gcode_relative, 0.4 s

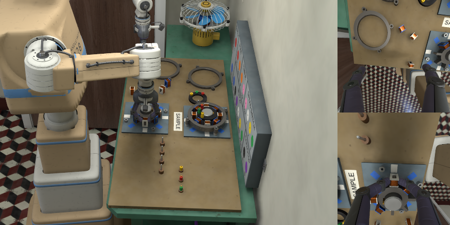R 321 -22 884, -1 2 -100, -99 14 2, 14, tips 0 -15 145, 0 16 146. L 336 271 988, 0 0 -100, 0 -100 0, 126, tips 0 75 146, 0 -74 147. Base. Camera 221 -1295 2049, 11 74 -66, 99 -12 3

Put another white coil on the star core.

T1 G91 G1 X1.2 Y3.4 Z0.3 A0.0 B0.0 C0.0 S0.3
